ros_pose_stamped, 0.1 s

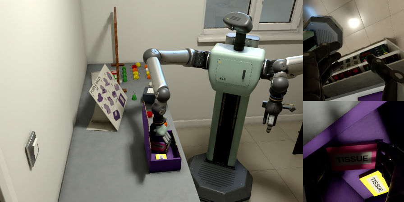R 585 -291 27, 0 1 -100, -4 100 1, 88, tips 0 -55 145, 23 51 147, 0 51 147, -23 51 147. L 412 239 197, 0 1 -100, 100 0 0, 49, tips 0 34 145, 23 -33 146, 0 -32 146, -23 -32 146. Base. Camera 1711 132 981, -81 -33 -49, -39 92 1
right_pose: {position: {x: 0.5850, y: -0.2910, z: 0.0273}, orientation: {x: -0.019, y: 1.000, z: 0.003, w: 0.001}}
right_gripper: {position: 0.0884}
right_thumb: {thumb_x: 0.0000, thumb_y: -0.0555, thumb_z: 0.1448}
right_index: {index_x: 0.0230, index_y: 0.0507, index_z: 0.1468}
right_middle: {middle_x: 0.0000, middle_y: 0.0507, middle_z: 0.1467}
right_ring: {ring_x: -0.0230, ring_y: 0.0506, ring_z: 0.1466}
left_pose: {position: {x: 0.4124, y: 0.2392, z: 0.1969}, orientation: {x: -0.706, y: -0.709, z: -0.002, w: 0.004}}
left_gripper: {position: 0.0487}
left_thumb: {thumb_x: 0.0000, thumb_y: 0.0344, thumb_z: 0.1446}
left_index: {index_x: 0.0230, index_y: -0.0325, index_z: 0.1463}
left_middle: {middle_x: 0.0000, middle_y: -0.0320, middle_z: 0.1465}
left_ring: {ring_x: -0.0230, ring_y: -0.0324, ring_z: 0.1465}
base: {forward: 0.0000, left: 0.0000, turn_left: 0.000}

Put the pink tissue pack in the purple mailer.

right_pose: {position: {x: 0.5852, y: -0.2909, z: 0.0567}, orientation: {x: -0.019, y: 1.000, z: 0.003, w: 0.001}}
right_gripper: {position: 0.0915}
right_thumb: {thumb_x: 0.0000, thumb_y: -0.0585, thumb_z: 0.1448}
right_index: {index_x: 0.0230, index_y: 0.0537, index_z: 0.1468}
right_middle: {middle_x: 0.0000, middle_y: 0.0537, middle_z: 0.1467}
right_ring: {ring_x: -0.0230, ring_y: 0.0536, ring_z: 0.1466}
left_pose: {position: {x: 0.4123, y: 0.2394, z: 0.1970}, orientation: {x: -0.706, y: -0.709, z: -0.002, w: 0.004}}
left_gripper: {position: 0.0490}
left_thumb: {thumb_x: 0.0000, thumb_y: 0.0348, thumb_z: 0.1449}
left_index: {index_x: 0.0230, index_y: -0.0328, index_z: 0.1463}
left_middle: {middle_x: 0.0000, middle_y: -0.0314, middle_z: 0.1468}
left_ring: {ring_x: -0.0230, ring_y: -0.0322, ring_z: 0.1463}
